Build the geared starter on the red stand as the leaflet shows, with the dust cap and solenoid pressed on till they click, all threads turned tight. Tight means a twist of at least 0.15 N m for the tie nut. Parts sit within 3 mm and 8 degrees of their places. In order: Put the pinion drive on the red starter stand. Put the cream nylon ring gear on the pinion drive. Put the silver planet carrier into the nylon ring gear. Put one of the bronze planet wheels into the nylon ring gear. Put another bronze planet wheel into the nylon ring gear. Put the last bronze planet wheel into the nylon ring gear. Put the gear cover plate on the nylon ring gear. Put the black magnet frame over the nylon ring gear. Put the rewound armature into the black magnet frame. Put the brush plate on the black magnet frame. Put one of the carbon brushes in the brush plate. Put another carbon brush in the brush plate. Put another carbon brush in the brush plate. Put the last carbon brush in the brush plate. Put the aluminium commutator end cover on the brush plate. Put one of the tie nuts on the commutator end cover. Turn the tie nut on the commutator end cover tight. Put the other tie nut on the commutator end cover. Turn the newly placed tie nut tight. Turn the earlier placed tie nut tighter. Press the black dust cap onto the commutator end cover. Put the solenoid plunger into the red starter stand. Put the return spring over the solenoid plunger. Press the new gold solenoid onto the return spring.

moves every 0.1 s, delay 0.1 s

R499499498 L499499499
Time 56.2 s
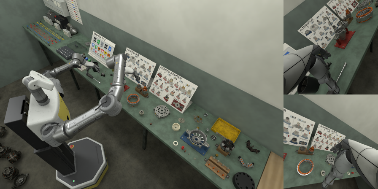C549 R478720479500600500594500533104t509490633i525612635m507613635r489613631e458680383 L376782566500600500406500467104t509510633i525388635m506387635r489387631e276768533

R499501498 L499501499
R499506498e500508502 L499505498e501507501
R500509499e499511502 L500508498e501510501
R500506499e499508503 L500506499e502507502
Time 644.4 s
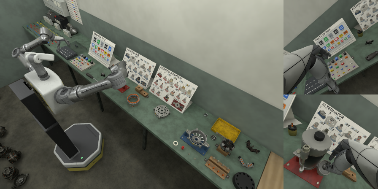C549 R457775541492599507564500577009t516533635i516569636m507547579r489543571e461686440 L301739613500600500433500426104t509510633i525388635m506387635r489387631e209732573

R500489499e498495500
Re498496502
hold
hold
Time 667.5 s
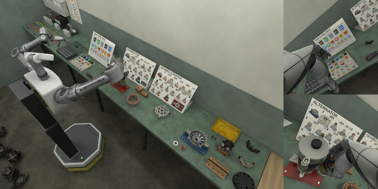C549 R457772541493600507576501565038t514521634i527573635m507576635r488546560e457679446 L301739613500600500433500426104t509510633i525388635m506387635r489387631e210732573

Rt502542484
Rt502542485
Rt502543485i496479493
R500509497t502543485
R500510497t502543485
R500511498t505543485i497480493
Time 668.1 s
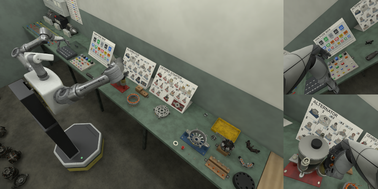C549 R457772541493600507576501565038t514521634i526573635m506576635r488546560e457679446 L301739613500600500433500426104t509510633i525388635m506387635r489387631e210732573

R500513499t505543485
R500514498t505543485
R501499500500500500500t505543485
R501499499t505543485
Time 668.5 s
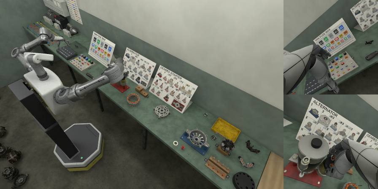C549 R457772541493600507576501565038t514520634i527573635m506576634r488546560e457679446 L301739613500600500433500426104t509510633i525388635m506387635r489387631e210732573

Rt505543485i496481494
Rt505544484
R500500499t505544485
Rt505544485
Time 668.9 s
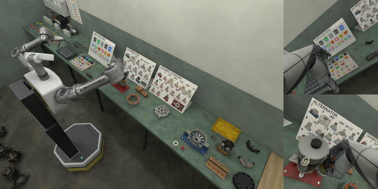C549 R457772541493600507576501565038t514520634i526573635m506575634r488546560e457679446 L301739613500600500433500426104t509510633i525388635m506387635r489387631e210732573

R500498499t505544485
Rt505544485
Rt505543485
Rt505544485
Rt505543485
R500498498t505543485
Rt505543485
Rt505543485
Rt505543485
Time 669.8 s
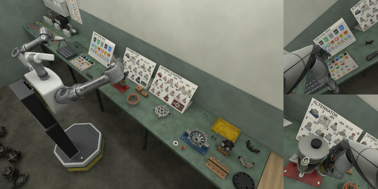C549 R457772541493600507576501565038t514520634i526573635m506576635r488546560e457679446 L301739613500600500433500426104t509510633i525388635m506387635r489387631e209732573

R500499499t503530493i498487497m500487496
Rt500507499i499497499m500497499
Rt500499500i500501500m500501500
hold
Ri500501500m500501500
Rt500500499i500501500
Rt500498500i500504500m500503500
Ri500506500m500506500r500498504
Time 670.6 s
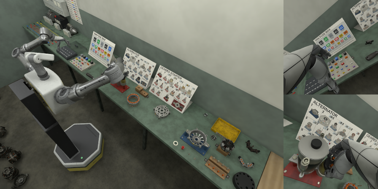C549 R457772541493600507576501565045t513517634i527576635m506579635r488546560e457679446 L301739613500600500433500426104t509510633i525388635m506387635r489387631e209732573

Rt500501500i499505500m500505500r500499506
Rt500503500i499503500m501502500r501499506
Rm501499500r501499506
Rt500503500r500499505
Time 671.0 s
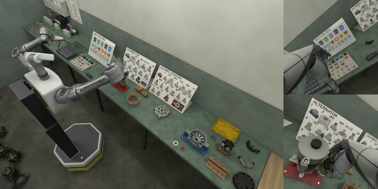C549 R457772541493600507576501565049t513517634i526581635m507583635r489545566e457679446 L301739613500600500433500426104t509510633i525388635m506387635r489387631e209732573

hold
R500496498t500503500
R500485497r500500501
R499474492499500500500t500499500i500504500m500503500
